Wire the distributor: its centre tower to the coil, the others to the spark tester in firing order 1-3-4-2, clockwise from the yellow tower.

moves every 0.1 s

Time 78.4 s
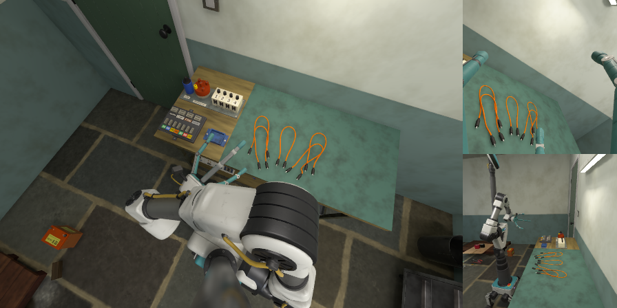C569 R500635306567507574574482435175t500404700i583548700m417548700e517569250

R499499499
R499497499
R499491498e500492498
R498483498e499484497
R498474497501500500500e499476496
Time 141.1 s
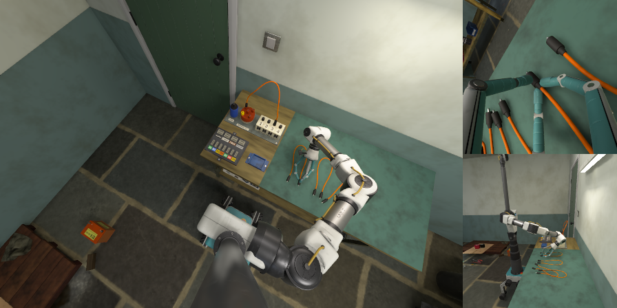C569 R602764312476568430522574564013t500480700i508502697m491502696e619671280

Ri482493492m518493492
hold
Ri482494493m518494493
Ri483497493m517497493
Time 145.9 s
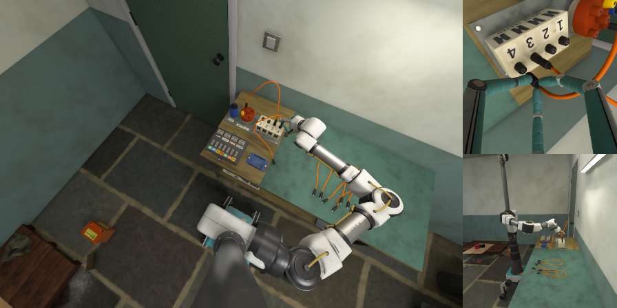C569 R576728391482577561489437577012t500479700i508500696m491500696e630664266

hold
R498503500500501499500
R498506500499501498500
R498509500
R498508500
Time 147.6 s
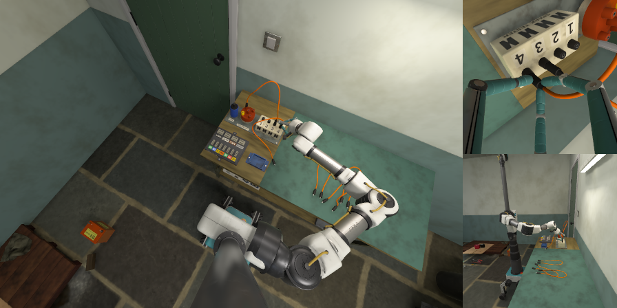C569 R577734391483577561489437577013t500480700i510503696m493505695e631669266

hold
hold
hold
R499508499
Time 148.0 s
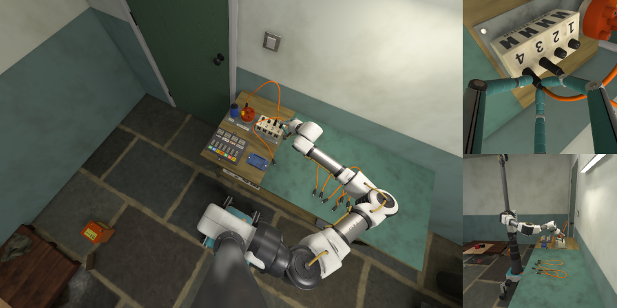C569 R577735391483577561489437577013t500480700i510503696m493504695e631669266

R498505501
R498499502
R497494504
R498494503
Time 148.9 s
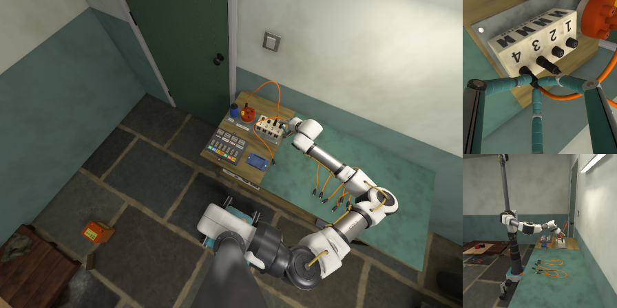C569 R576733391483578560489438578013t500478700i508498695m491499695e629668267

Ri511513505m490512505
Ri513516506m489515506
Ri514516505m488516505
Ri504504501m496504501
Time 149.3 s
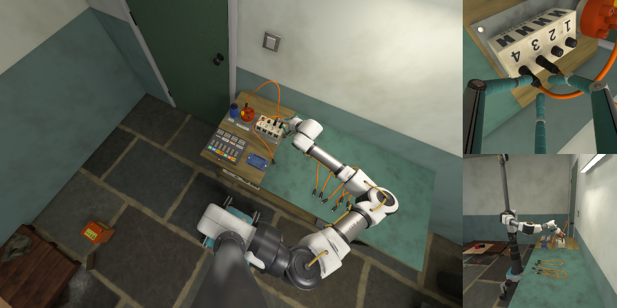C569 R576733392484578560489438578032t500480700i519513701m481513701e629667267

R499499498t500502500i498497499m502497499
R499498496
R499496492i497497499e504495494
R499494488
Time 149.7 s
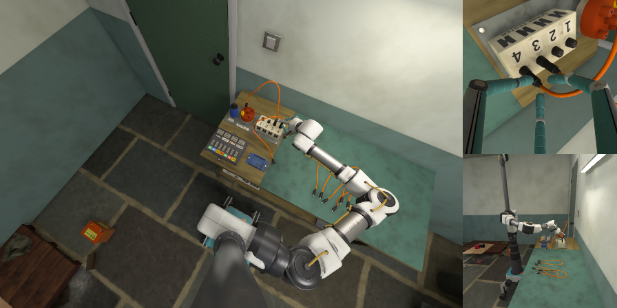C569 R576733391483578560489438578027t500481700i518511700m483511700e630667266

R497489483t500499500i499499500
R493484478
R491477476
R489471477
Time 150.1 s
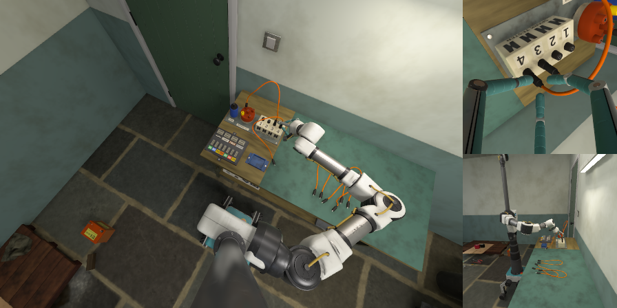C569 R575729385484578560489438578026t500481700i517510700m483510700e632665262

R490470481
R491474485
R493482490
hold
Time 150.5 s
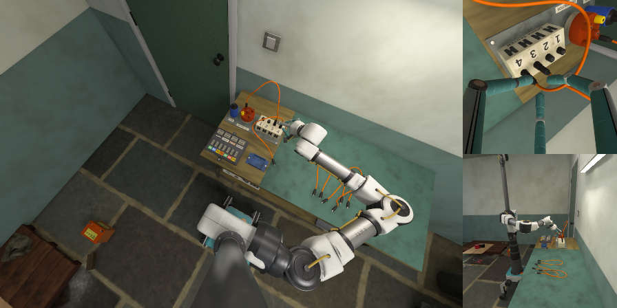C569 R572721380484578560489438578026t500481700i517510700m483510700e634662259

R498495498
hold
hold
hold
R498500496498498500500
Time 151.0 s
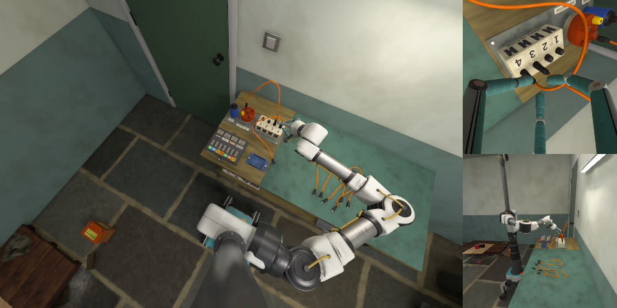C569 R572720379483578560489438578026t500481700i517510700m483510700e634661259

R497502491495497500500
R497505483490495500500
R496508477486493500500e501482501
R495511471482491499500
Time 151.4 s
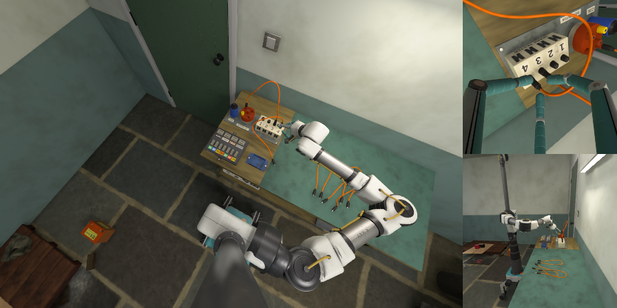C569 R572721375481583553485445582026t500481700i517510700m483510700e634658259

R494513467480490500500
R494514465478489500500
R494514464478489500500
R493514464478488500500
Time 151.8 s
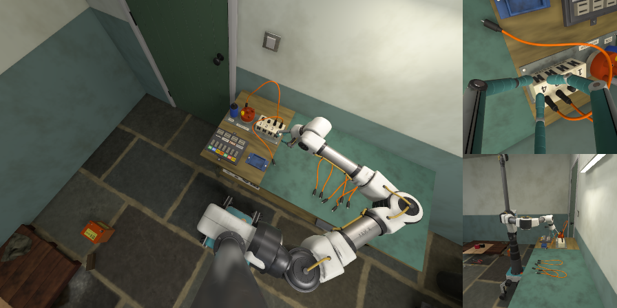C569 R570727363476592531475464590026t500481700i517510700m483510700e634653261

R493514464478489499500
R493515465478489500500
R494516465477489499500
R494517469477489500500
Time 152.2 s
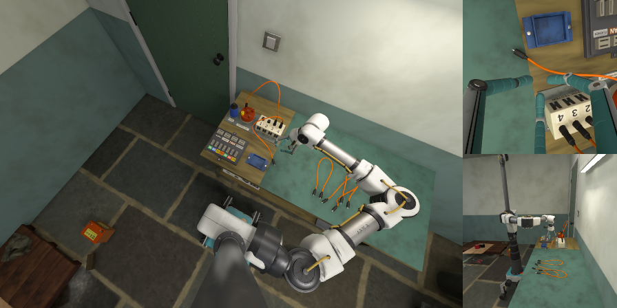C569 R568732350474596505464486592026t500481700i517510700m483510700e631652266

R494519475477489500500
R494521486478489500500e476506537
R494524495478488500500
R494526504478488499500
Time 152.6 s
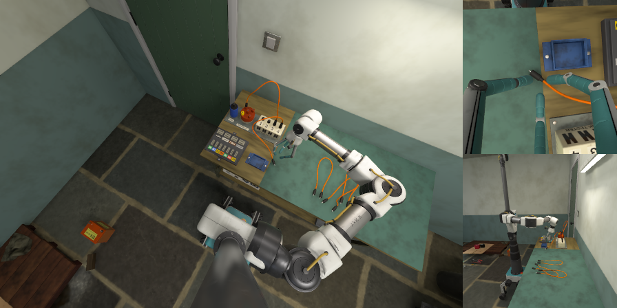C569 R567739342475594478453508588026t500481700i517510700m483510700e625654277

R494528509479489499500
R494528511480490499500
R495525511481490499500
R495520508485492500500
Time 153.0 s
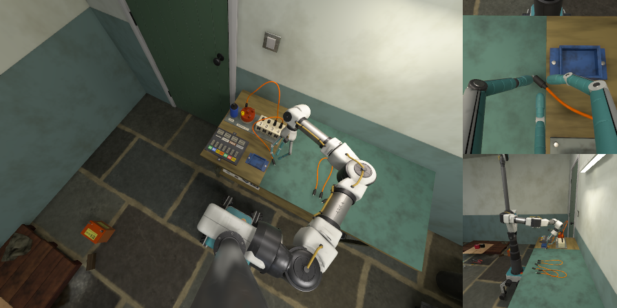C569 R566748343479586454443527577026t500481700i517510700m483510700e610661292

R496514506489494500500
R498508503
R499504500497498499500
hold
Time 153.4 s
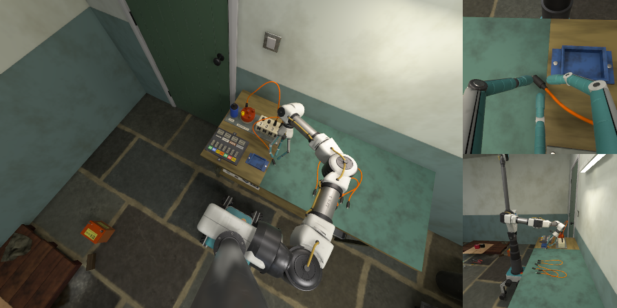C569 R566751344481581445439535571026t500481700i517510700m483510700e602665298

hold
hold
R499501499
R499504498
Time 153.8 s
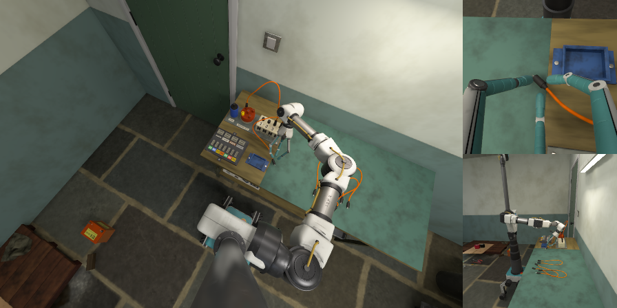C569 R566752344482581444439535571026t500481700i517510700m483510700e601665298

R500510496
R500515495
R499517495
R497517496
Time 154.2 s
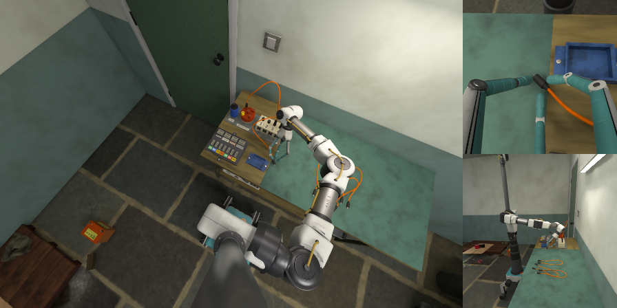C569 R566756343482581444439535571026t500481700i517510700m483510700e601668298

R495515497e496507502
R493512498
R493509499
R495505500
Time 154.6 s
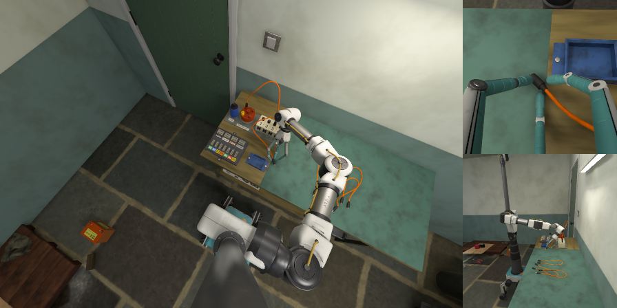C569 R565760342482581444439535571026t500481700i517510700m483510700e600669298

R496503500
hold
hold
R499499499
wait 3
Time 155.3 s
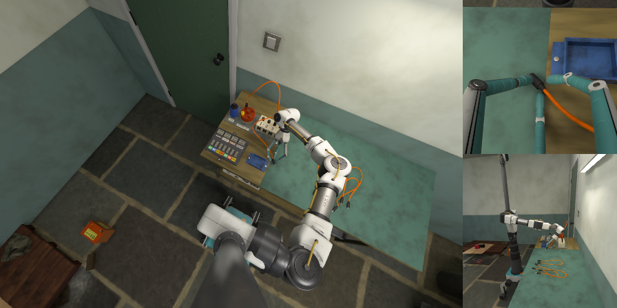C569 R564761342482581444439535571026t500481700i517510700m483510700e600670298

Ri490494500m510494500
Ri483490494m517490494
Ri483490494m517490494
Ri483491493m517491493
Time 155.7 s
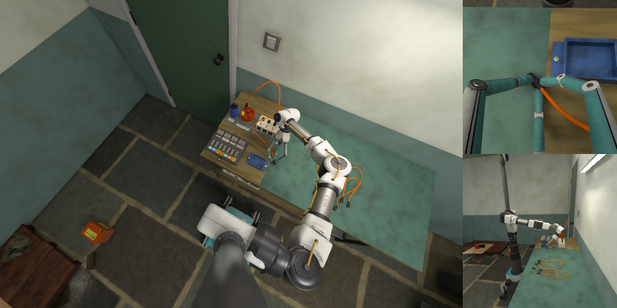C569 R564761342482581444439535571013t500480700i509501698m491503698e600670298

Ri481495492m518493492
Ri481497493m518495493
Rt500502500
Rm518496493
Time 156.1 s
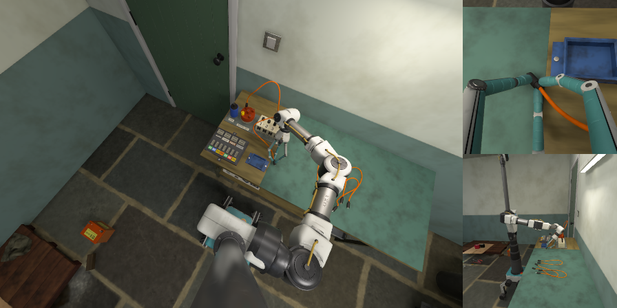C569 R564761342482581444439535571012t500479700i508500697m491501697e600670298

hold
hold
R499495499503502500500
R499490499505504499500
R500480498510507498500
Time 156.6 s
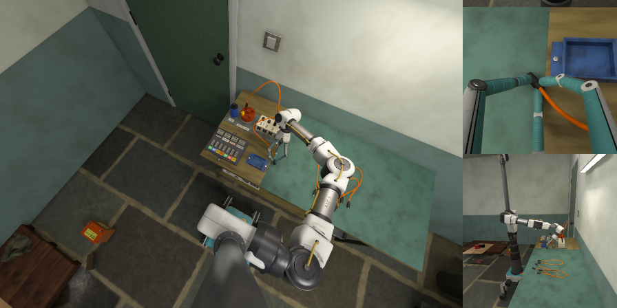C569 R564759342481583447441533573012t500479700i508500697m491501697e602669297

R499472498514510498500
R496463500518512497500
R492459503520514497500e540468466
R488455509521515497500e532467471
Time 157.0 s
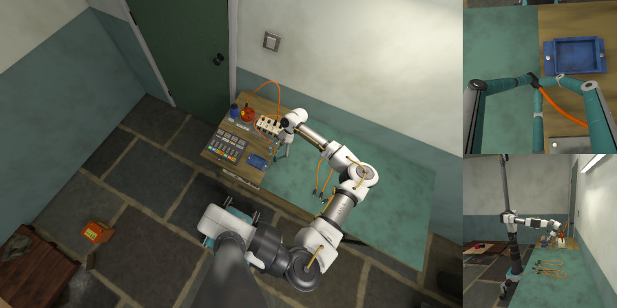C569 R563749344479592467452520586012t500479700i508500697m491501697e614661288

R484454515521515497500
R482453518521515498500
R480453521521515498500
R479455522521515497500
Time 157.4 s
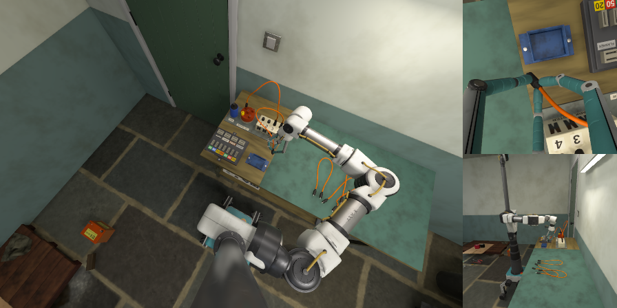C569 R558735352479597493467500595012t500479700i508500697m491501697e621651281

R478459524521515497500
R476467529521515497500e502484496
R473474533521515497500
R471480537522514497500
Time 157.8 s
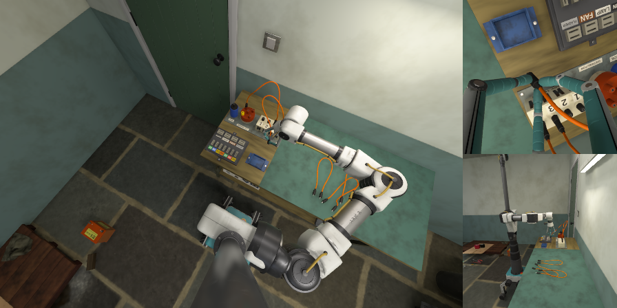C569 R551726363483597518483479596012t500479700i508500697m491501698e622646280

R469485539522514497500
R469487540522514497500
R468488540522515497500
R468488541521515497500e477509525
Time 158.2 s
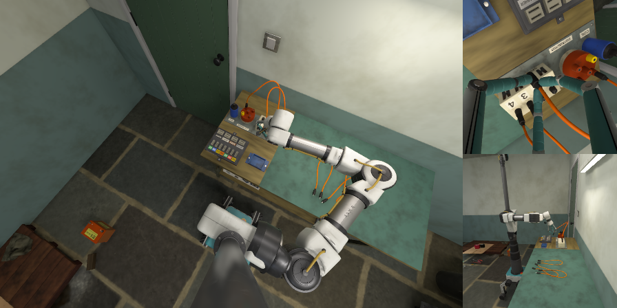C569 R543722378492590542497457590012t500479700i508500697m491501698e617647286

R469489542520514497500e472510528
R474490546517511498500e470509528
R480493550513508498500
R486496555
